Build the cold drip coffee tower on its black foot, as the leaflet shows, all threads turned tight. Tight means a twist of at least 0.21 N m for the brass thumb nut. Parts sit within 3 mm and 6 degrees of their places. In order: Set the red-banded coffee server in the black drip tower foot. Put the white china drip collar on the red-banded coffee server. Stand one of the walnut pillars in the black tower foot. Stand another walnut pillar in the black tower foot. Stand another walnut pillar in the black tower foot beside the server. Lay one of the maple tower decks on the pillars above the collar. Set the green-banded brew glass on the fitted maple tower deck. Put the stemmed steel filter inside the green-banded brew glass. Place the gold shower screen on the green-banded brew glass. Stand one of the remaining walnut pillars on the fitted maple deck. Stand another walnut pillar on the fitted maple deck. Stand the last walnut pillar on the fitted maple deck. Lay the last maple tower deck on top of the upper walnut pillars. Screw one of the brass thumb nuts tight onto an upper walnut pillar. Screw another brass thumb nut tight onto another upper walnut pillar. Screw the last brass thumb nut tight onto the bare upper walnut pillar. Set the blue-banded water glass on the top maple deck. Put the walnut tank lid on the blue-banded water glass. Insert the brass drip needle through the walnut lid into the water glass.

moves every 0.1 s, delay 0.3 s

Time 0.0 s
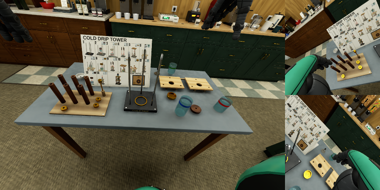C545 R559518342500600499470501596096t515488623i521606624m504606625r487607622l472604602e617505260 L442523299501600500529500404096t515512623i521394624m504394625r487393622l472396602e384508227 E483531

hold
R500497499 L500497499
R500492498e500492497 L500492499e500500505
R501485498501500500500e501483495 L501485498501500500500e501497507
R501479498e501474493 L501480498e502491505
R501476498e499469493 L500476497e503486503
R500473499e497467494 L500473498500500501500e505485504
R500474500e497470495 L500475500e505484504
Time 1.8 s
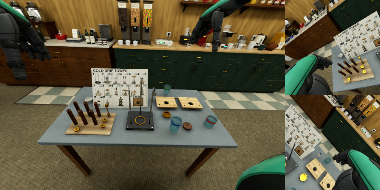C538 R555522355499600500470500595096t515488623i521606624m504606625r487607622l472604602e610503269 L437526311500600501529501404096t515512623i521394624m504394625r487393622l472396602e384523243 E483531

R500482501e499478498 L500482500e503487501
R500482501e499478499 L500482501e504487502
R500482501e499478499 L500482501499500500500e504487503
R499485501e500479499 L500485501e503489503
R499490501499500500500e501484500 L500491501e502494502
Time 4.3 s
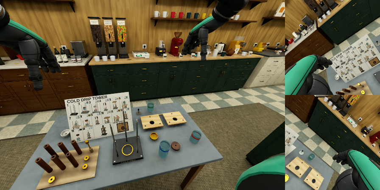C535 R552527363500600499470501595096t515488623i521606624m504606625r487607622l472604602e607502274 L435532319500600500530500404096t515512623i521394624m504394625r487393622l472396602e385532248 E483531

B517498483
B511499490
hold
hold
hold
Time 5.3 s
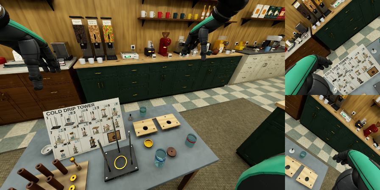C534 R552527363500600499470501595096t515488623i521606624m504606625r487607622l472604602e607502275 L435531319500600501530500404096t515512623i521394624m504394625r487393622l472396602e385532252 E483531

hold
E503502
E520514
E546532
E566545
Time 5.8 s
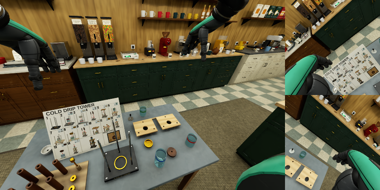C534 R552527363500600499470501595096t515488623i521606624m504606625r487607622l472604602e607502275 L435531319500600500530500404096t515512623i521394624m504394625r487393622l472396602e385532252 E483531

E565545
E545531
hold
hold
hold
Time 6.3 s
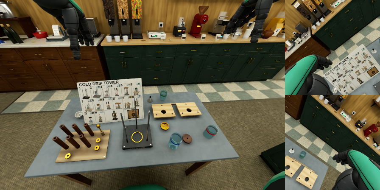C545 R584523347499600499495501600096t515488623i521606624m504606625r487607622l472604602e615499247 L459528333500600500504500400096t515512623i521394624m504394625r487393622l472396602e395528281 E497541

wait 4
Rr500498500
Ri501500500m501500500r500475500l501490505
Ri502500500m502500500r501445484l504460505
Rr502441459l507438483
Ri502500500r502462446l506448457
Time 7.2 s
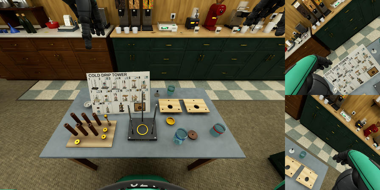C547 R590522342499600499500501600096t515488623i521606624m504606625r487605622l472604602e616498241 L465527336500600500499500400096t515512623i521394624m504394625r487393622l472396602e398527287 E500543

Rr501487462l503475456
Rr501498484l500497473
Rr501500496l500500493
R501503499t500503501i500494501m500497500l501501496
R503514497500498499500t500505501i500492501m500495500
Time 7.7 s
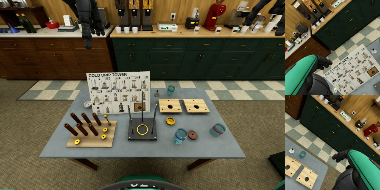C547 R590522342499600499500501600096t515488623i524605624m506606625r489540569l479538566e616498241 L465527336500600500499500400096t515512623i521394624m504394625r487393622l472396602e398527287 E500543

R506528494500496498500i500493501
R510540492500494497500t500505501m500495500l500500499
R512546490500493497500t500505500m500495500
R512549489500493497500t500502500i500501500m501500500
R512550489500493496500t500508501i500496500m500497500r500500499l500500499
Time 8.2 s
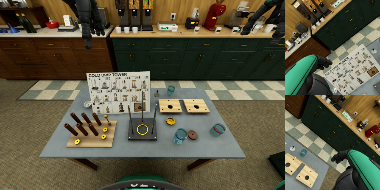C547 R592531341501600499496501600092t515493624i524597626m506602625r490540567l479539560e619502240 L465527336500600500499500400096t515512623i521394624m504394625r487393622l472396602e398527287 E500543

R511550490501492496500t500501500i500499500m500498500l500500501
R510550491501492496500t500507501i500498500m500496500l500500499e501591504
R510551491500493496500t500498500i500502500m500499500l500500501e491575498
R513551489500493495500e487560488
R512549489501493496500t500496499e485549483
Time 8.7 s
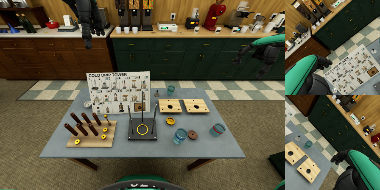C547 R598557336507600502481499598082t515499625i524595626m506597625r491540566l479539560e628536238 L465527336500600500499500400096t515512623i521394624m504394625r487393622l472396602e398527287 E500543

R511550488500493496500e485539479
R512550489500493496500e485531477
R512550490501493496500e485526476
R511551490501493496500e485522476
R511550490501493497500e486518477
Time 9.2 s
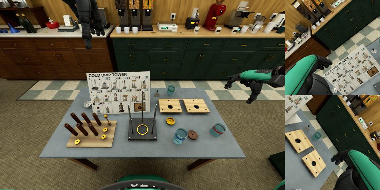C547 R604585330514599505468500595084t515497624i524597626m506596625r491540566l479539560e621568231 L465527336500600500499500400096t515512623i521394624m504394625r487393622l472396602e398527287 E500543

R511550490502493497500
R511550490502493497500
R511550491501494497500
R509549492501495497500
R506542495501496498500
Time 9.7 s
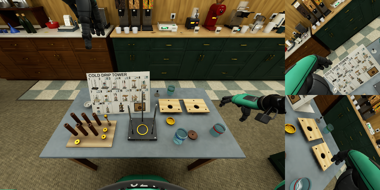C547 R611612325519598510456499590085t515497624i524597626m506596625r491540566l479539560e613580219 L465527336500600500499500400096t515512623i521394624m504394625r487393622l472396602e398527287 E500543

R503531497501498499500
R501516499
hold
hold
hold
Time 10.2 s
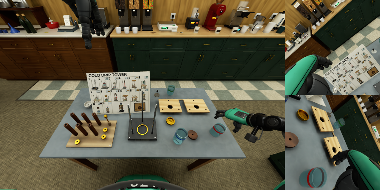C547 R614634322522597513450499587085t515497624i524597626m506596625r491540566l479539560e608584214 L465527336500600500499500400096t515512623i521394624m504394625r487393622l472396602e398527287 E500543

hold
hold
R500499500
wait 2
R500501500
R499511500500499500500
R499523500
R500528500 L500500500
R500525499
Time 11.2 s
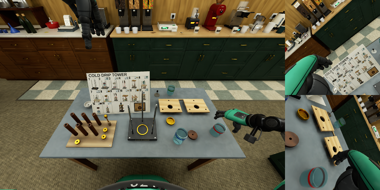C547 R614634322522597513450499587085t515497624i524597626m506596625r491540566l479539560e607585214 L465527336500600500499500400096t515512623i521394624m504394625r487393622l472396602e398527287 E500543

R499515499
R500505500500500499500
R500500500
hold
Rt500504500i500499500m500497500
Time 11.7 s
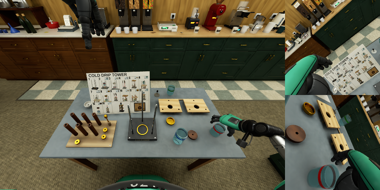C547 R614646322522597514449499586085t515497624i524597626m506596625r491540566l479539560e605587214 L465527336500600500499500400096t515512623i521394624m504394625r487393622l472396602e398527287 E500543

R500500500t500509500i500493500m500492500
R500501500t500513500i500490500m500488500
Rt500512500i500490500m500488500
R500501500t500511500i500490500m500489500
Rt500504500i500490500m500495500
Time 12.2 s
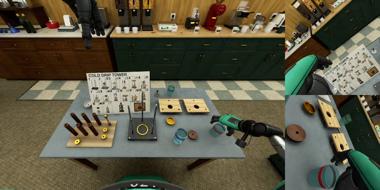C547 R614646322522597513449500586074t515503624i524592626m506591625r491540566l479539560e605587215 L465527336500600500499500400096t515512623i521394624m504394625r487393622l472396602e398527287 E500543

Rt500498500i500496500m501500500
Rt499500500i500501500m500499500
Rt500510499i499498499m500495499r500500499l500500498
Rt501518498i499493499m500491498r500500497l501500497
Rt502522497i499490499m500489498
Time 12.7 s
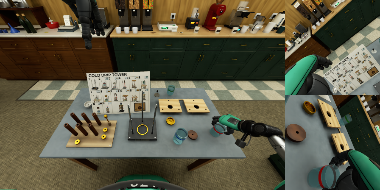C547 R614646322522597514449500586055t515511624i524581626m506581625r491540566l479539560e605587215 L465527336500600500499500400096t515512623i521394624m504394625r487393622l472396602e398527287 E500543

R499492500r500500497l501501497
R499477500t501522496i499488498m500487497r499500497
R500461500l500500498
R499449500t501521496r500500497l500500498
R491446500t501521497i499490499l500500498
R480449500t501520497m499489498r500501497l500501498
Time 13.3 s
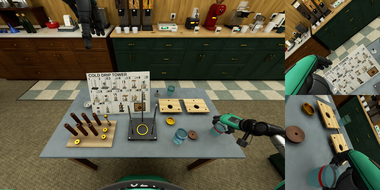C547 R614642322522597514449500586051t515514624i524580625m506580625r490540562l479540556e606586214 L465527336500600500499500400096t515512623i521394624m504394625r487393622l472396602e398527287 E500543

R469454501i499491499l500501498
R462459501t501519497m500490498l500501498
R457465501500499501500t500519497i500492499r500501498
R454468501t500518498m500491498l500501499
R452469501r500501499l500501499
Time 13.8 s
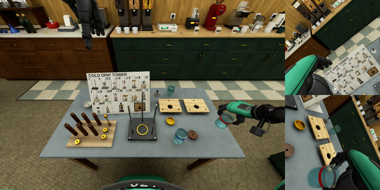C547 R606616322522596514449500586051t515513624i523580625m506579625r490541558l478540553e610581214 L465527336500600500499500400096t515512623i521394624m504394625r487393622l472396602e398527287 E500543

R452470502500499500500t500517498r499502499
R452470502i499493500
R452470501500499501500
R452470501500499501500e509484541
R454471501500499501500e502488546
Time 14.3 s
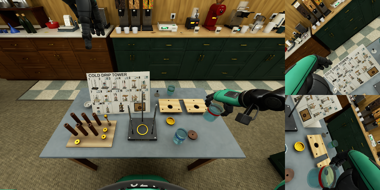C547 R581598322522597514448499585051t515513624i524579625m506579625r490542556l478542551e615578223 L465527336500600500499500400096t515512623i521394624m504394625r487393622l472396602e398527287 E500543

R454471501500499501500t501517498e492497551
R453471501500499501500e481506557
R452469502e471509561
R451469502500498501500t501516498e464504562
R451468502e467488559
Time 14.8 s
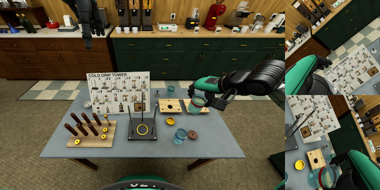C547 R556583323522597514447500585051t515513624i524580626m506579625r489543556l478542551e617571247 L465527336500600500499500400096t515512623i521394624m504394625r487393622l472396602e398527287 E500543

R452468502e472472554
R452468501501499501500e473462548
R452468500e472457543
R451471501501499501500e471454537
R450475501e469453530
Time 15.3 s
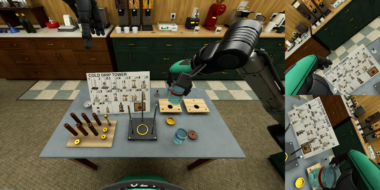C547 R530566323521597514445500583051t515513624i524580626m506579625r489543556l478542551e601567278 L465527336500600500499500400096t515512623i521394624m504394625r487393622l472396602e398527287 E500543

R454486501500499501500e473459521
R464503501e481479512
R478523501501499501500e490503504
R491541501e501519497
R498552500e509526492
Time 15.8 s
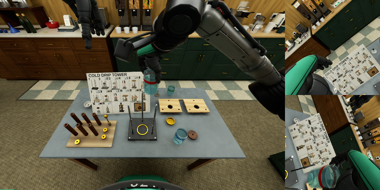C547 R504554324521597515444500583051t515513624i524580626m506579625r489543556l478542551e585544297 L465527336500600500499500400096t515512623i521394624m504394625r487393622l472396602e398527287 E500543

R500555499e511527490
R500555499e510525489
R499556499e508526489
R499556500e505530487
R500556500
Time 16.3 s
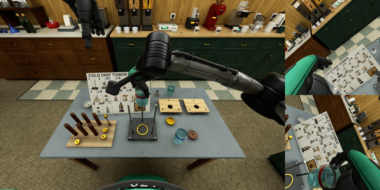C547 R498576324520597516443499582051t515513624i524580626m506579625r489543556l478542551e584552296 L465527336500600500499500400096t515512623i521394624m504394625r487393622l472396602e398527287 E500543

R500555500
R500555500
R500555500
R499555500e498518490
R499551500e496515492
